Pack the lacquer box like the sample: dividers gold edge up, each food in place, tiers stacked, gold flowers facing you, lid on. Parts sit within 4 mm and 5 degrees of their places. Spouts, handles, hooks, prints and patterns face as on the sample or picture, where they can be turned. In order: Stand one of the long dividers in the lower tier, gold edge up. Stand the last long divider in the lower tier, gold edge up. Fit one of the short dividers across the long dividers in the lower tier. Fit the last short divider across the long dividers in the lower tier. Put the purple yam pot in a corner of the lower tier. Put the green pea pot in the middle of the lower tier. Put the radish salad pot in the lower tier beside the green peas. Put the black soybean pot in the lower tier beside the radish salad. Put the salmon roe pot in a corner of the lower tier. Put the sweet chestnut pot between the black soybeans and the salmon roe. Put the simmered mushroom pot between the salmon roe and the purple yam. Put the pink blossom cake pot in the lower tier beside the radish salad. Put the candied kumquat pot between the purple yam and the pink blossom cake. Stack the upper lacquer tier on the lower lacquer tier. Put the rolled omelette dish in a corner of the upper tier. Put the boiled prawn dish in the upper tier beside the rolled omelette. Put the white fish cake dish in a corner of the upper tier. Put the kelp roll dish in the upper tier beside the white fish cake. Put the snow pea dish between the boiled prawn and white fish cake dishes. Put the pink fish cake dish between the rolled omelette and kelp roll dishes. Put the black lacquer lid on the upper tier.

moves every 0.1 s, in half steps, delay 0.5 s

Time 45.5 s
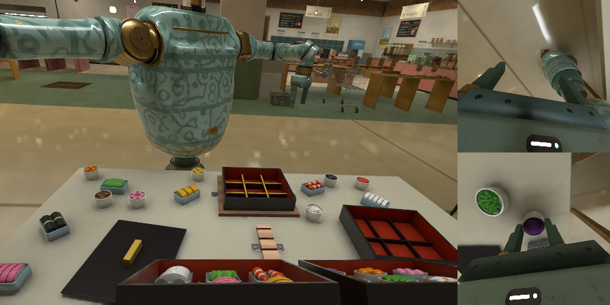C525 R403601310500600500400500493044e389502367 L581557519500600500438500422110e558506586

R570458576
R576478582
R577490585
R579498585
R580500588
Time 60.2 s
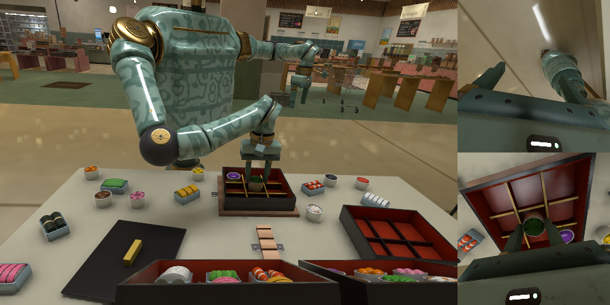C525 R528595413500600500400500493044e466552377 L581557519500600500438500422110e558506586

hold
hold
R500500500500500500508
hold
R500496500
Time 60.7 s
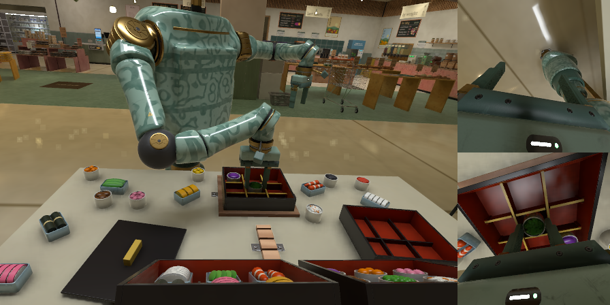C525 R528599413500600500400500493044e464555379 L581557519500600500438500422110e558506586

R498478499
R500460500e512480489
R510452495e519474487
R523452487e527470488
R545464471e535474497
R569476458500500500507e543478510
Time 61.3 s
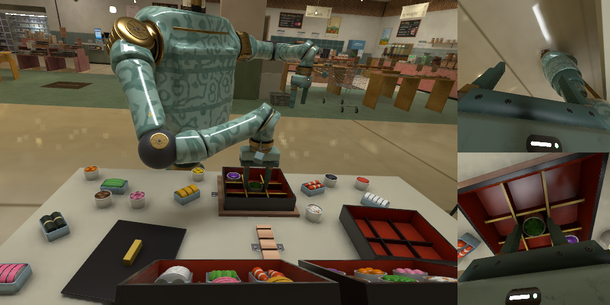C525 R528599413500600500400500493052e464555379 L581557519500600500438500422110e558506586

R581488453e549484523
R587494449e553484530
R587502447e556484535
R585508446
R580516451
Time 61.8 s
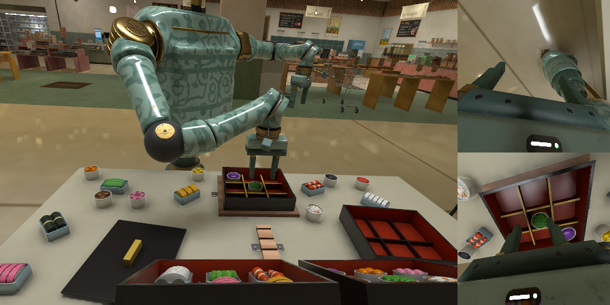C525 R533589409500600500400500494052e470549377 L581557519500600500438500422110e558506586

R571524456
R550532470
R529534482
R511522491
hold
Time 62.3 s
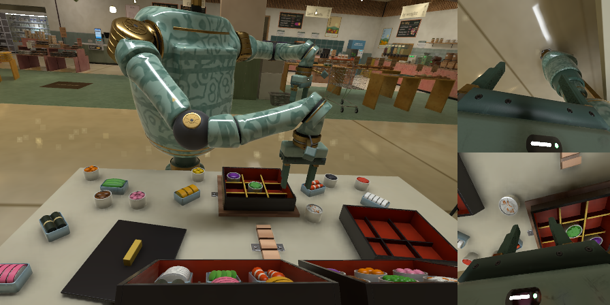C525 R556588396499600500400499494059e485543385 L581558519500600500438500422110e558506586

hold
hold
R500514500
R500526500
R500526500
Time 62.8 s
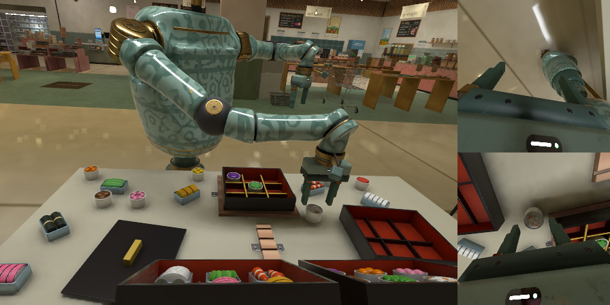C525 R567595389499600500400499494059e495538393 L581557519500600500438500422110e558506586

R499518502500500500492
R499512502
R500506500
R498502499
R498500499
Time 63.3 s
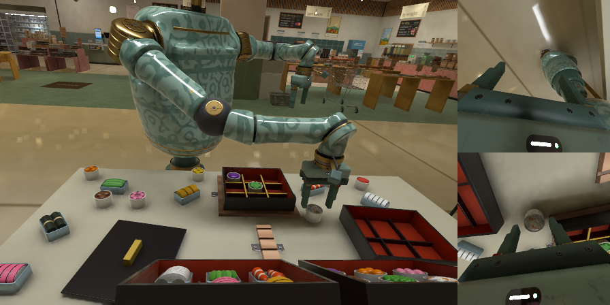C525 R567598388500600500400500494059e495539393 L581557519500600500438500422110e558506586

hold
R500500500500500500491
hold
hold
hold
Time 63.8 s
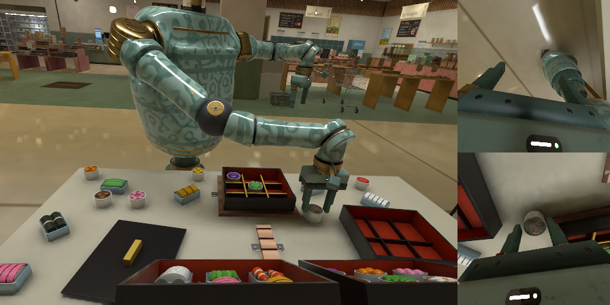C525 R567601389500600500400500494051e495539394 L581557519500600500438500422110e558506586

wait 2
R497474501
R494448504
R482426517
R466420533
R447434552
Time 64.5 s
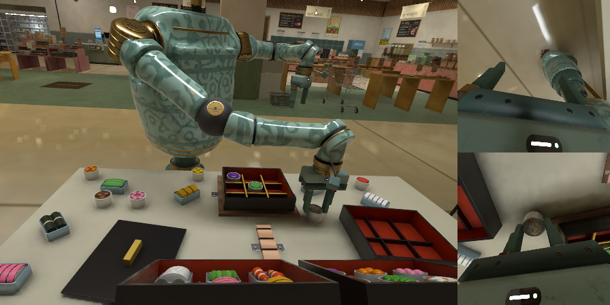C525 R567601389500600500400500494043e495539394 L581557519500600500438500422110e558506586

R433456568
R423480580
R424500578
R435522563
R453540548
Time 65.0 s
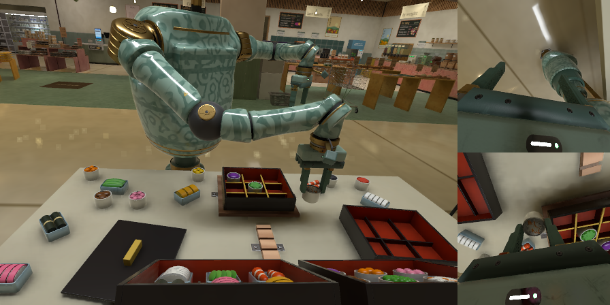C525 R562585393501600499400501494043e491540389 L581557519500600500438500422110e558506586

R474548527501502503500
R491546510
R499530502
hold
hold
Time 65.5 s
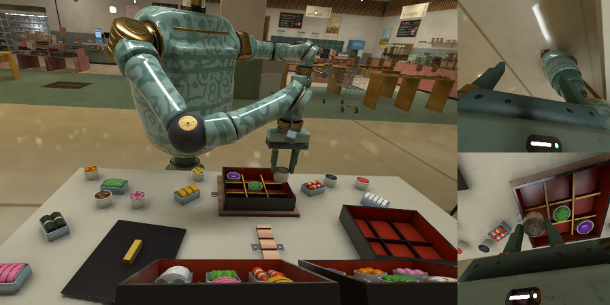C525 R545584411501600499400501494043e480546383 L581557519500600500438500422110e558506586

hold
R498498499
hold
R500502500500498500500
R500506500
R500516500
R500524500
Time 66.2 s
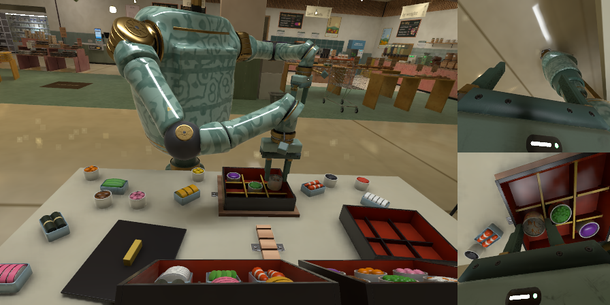C525 R543592414500600500400500495043e477552385 L581557519500600500438500422110e558506586

R500526500
R499520502
R497514501
R498508499
hold
hold
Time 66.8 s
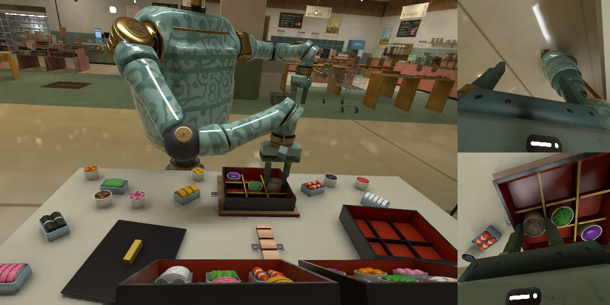C525 R543597414500600500400500494043e476554387 L581557519500600500438500422110e558506586

hold
R500500500500500500503
hold
R500498500501500492500 L502504488500502500460
R500494500501500477500 L505512466500506500460
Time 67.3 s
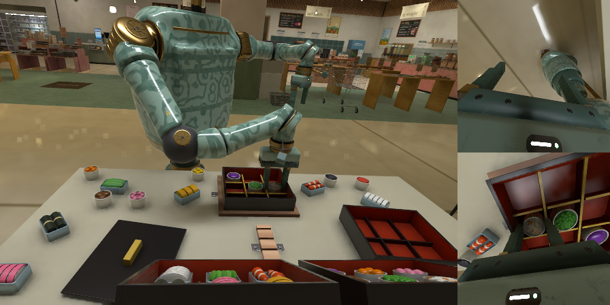C525 R543599414500600500400500494043e476555388 L581557519500600500438500422110e558506586

R500492500502500469500 L509520440500508500460
R501490498503500465500e442530496 L515526416500512500487
R503488499503500465500e441530499 L520532401500514500500
R506490500501500465500 L520534395498514499500
R504480499500500475500 L520534395498514499500
R500462500500500494500 L520534395499514497500
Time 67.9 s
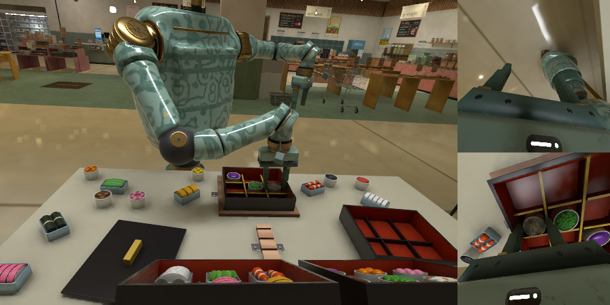C525 R543599414507600500400507494046e472557387 L582559515500600500436500423072e561505584

R491450497500500513500 L520534395498514499500
R475444487499498523500 L520536395498514499500
R453446478499498529500 L520534395498514499500e525508392
R432452465499500535500 L519534392496514499500e517512392
R420458456499500535500 L519534392496516499500
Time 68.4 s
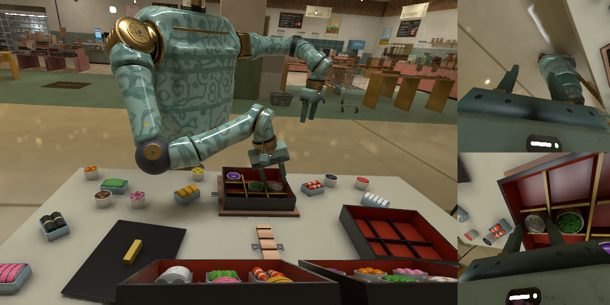C525 R544596414536593502407536494046e459563386 L587567490499600501427500431059e581498560

R416462453498500533500 L520536395499516497500
R415464453498500525500e461436441 L518540401499514497500
R411464450e435452449 L518548409498512499500
R410464447e416462455 L513550429498512499500
R410464447e408462461 L509546454497510497500
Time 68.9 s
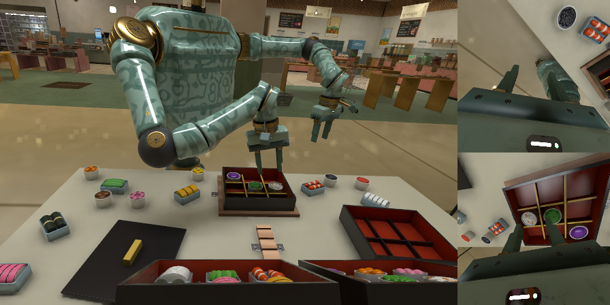C525 R535582409517598501402517493046e464552376 L592577462499600501419500441059e589500530

R411464450e404462470 L505532478
R411464450e400460477 L502514494
R410464447499500504500e396456484
R410466447e392454494 L501498503500500500500
R410464447 L502498501
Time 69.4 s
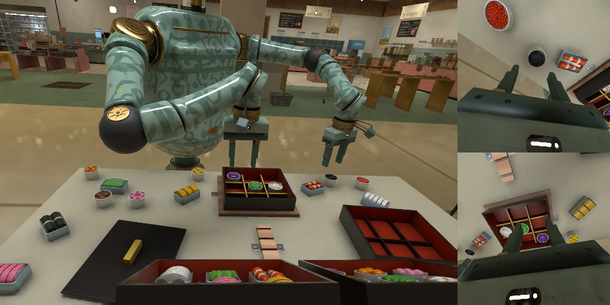C525 R512573396501600500400501493046e451537361 L597589438499600501412500452059e586510504

R410464447
R410464447
R412468448
R416474449
R422484451
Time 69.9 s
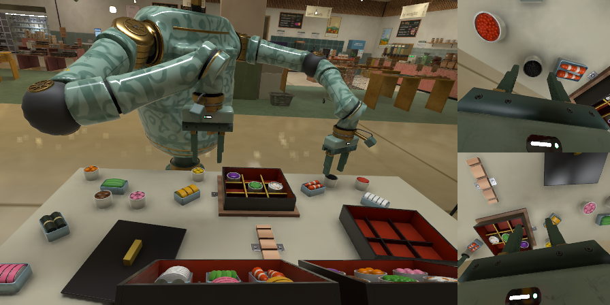C525 R489563382501600500400501493046e424527356 L597593435500600500411500454059e585513501

R437500462500498500500
R458516473
R479520487
hold
R498502499
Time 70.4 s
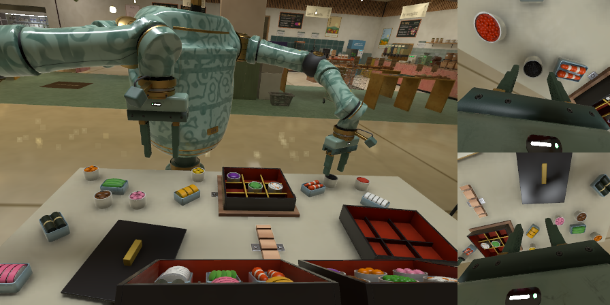C525 R466555368500600500400500494046e394504363 L597594435500600500411500454059e585513501

hold
hold
hold
L499514502
L499526504
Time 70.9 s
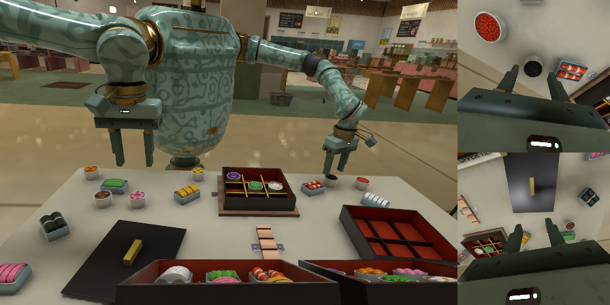C525 R456557362500600501400500493046e385490371 L598594435500600500411500454059e585513501

L499526504
L499520502500500500492
L499512502
L500508500
hold
hold
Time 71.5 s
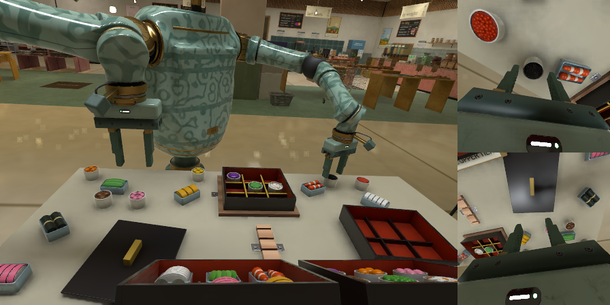C525 R456557362500600500400500493046e385490371 L597597435500600500411500454059e585514501

hold
L497500501500500500491
hold
hold
hold
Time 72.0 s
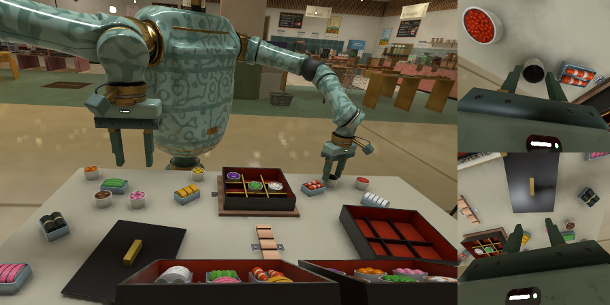C525 R456557362500600500400500493046e385490371 L598600435500600500411500454051e584516500

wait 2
L500478500500502500500
L496456499500504500500
L481436487500510500500
L461430477500514500500
L440438463500516500500
L427456455500516500500
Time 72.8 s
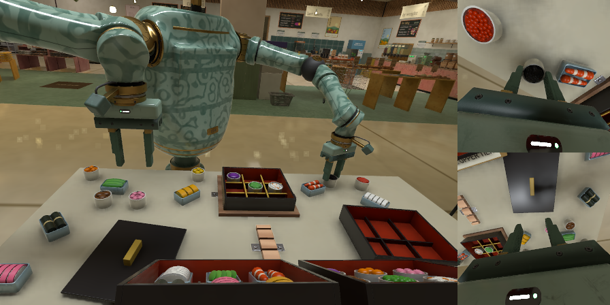C525 R456557362500600500400500493046e385490371 L597598435500600500411500455043e584516500

L416474447500516500500
L415486446500516500500
L413490446500516500500
L413492446499518502500e468492437
L413494446499518502500
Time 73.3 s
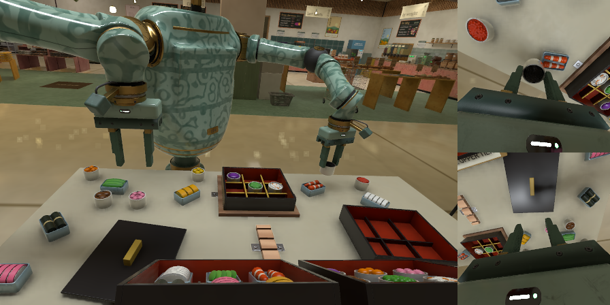C525 R456557362500600500400500493046e385490371 L586583428500600500406500466043e584507497

L413498446500516500500
L415502446500516500500
L420510450500516500500
L437524462500514500500
L458538473498510499500
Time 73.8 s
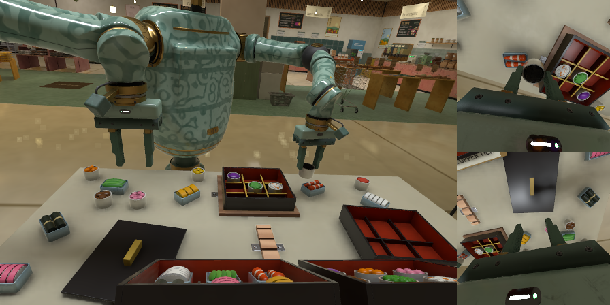C525 R456558362500600500400500493046e385490371 L565581415500600500402500479043e578506484

L479544487497506501500
L492540497
R499498502 L499524502
hold
hold
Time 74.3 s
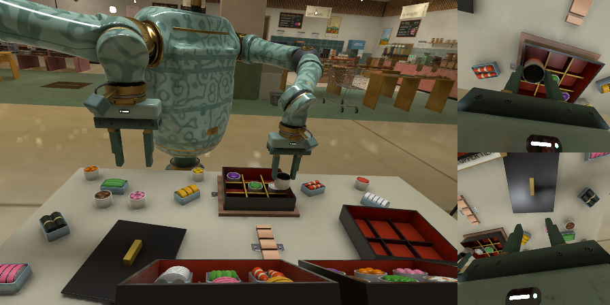C525 R456557362500600500400500493046e385490371 L545584402500600501400500493043e566508469

hold
hold
L504502495
L506506489500498500500
L503516491
L501524496
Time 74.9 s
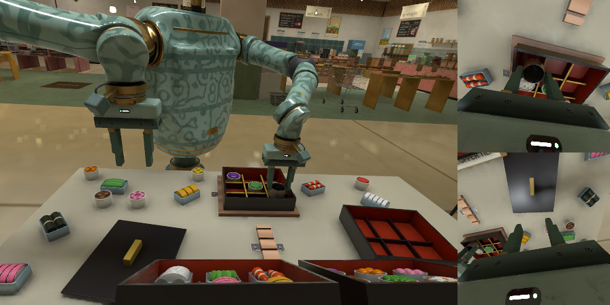C525 R456557362500600500400500493046e385490371 L543591401500600500400500495043e563514467

L500526500
L499522502
L500514500
L500506500
hold
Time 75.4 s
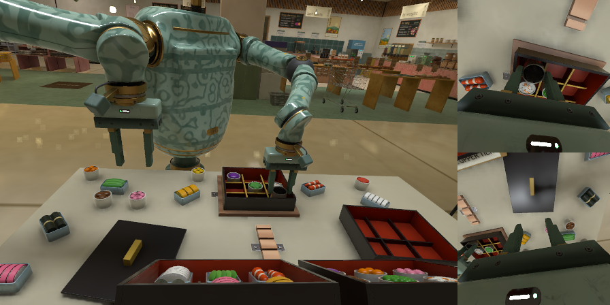C525 R456557362500600500400500493046e385490371 L544594399499600500400499494043e562516466

L499500502
hold
hold
L500500500500500500503
hold
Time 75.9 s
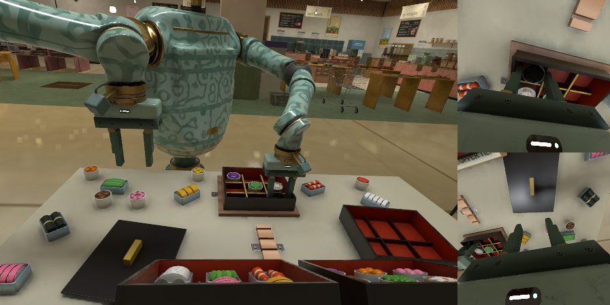C525 R456557362500600500400500493046e385490371 L544598399500600500400500494043e560519465

L499498502501500492500
L499494502501500477500
L502490501502500467500
L501488498501500465500
L504488501501500465500
L508488503503500465500
L506484502502500475500e478494484
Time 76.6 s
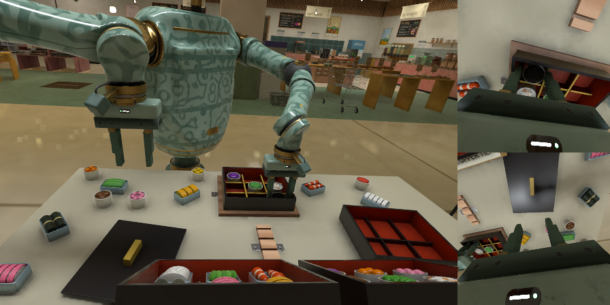C525 R456557362500600500400500493046e385490371 L544598399502600500400502494046e560519465

L500478500500500494500e500498500
L497474501500500513500
L496472501498500525500
L494472500498500531500
L489472501498500531500
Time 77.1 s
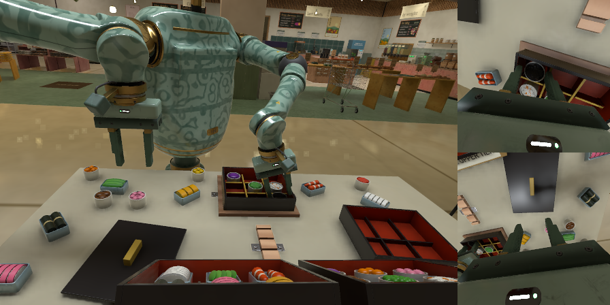C525 R456557362500600500400500493046e385490371 L545596399535594502406535494046e552513458

L491472501498500531500
L492472499498500531500
L494480500498500525500
hold
hold
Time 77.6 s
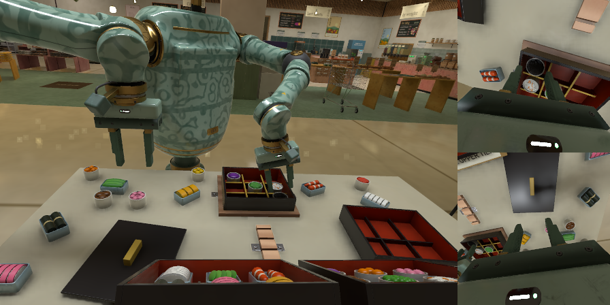C525 R456557362500600500400500493046e385490371 L544589399522598501403522494046e558512462

hold
hold
B500501498
L500498500 B500504490
B501508479
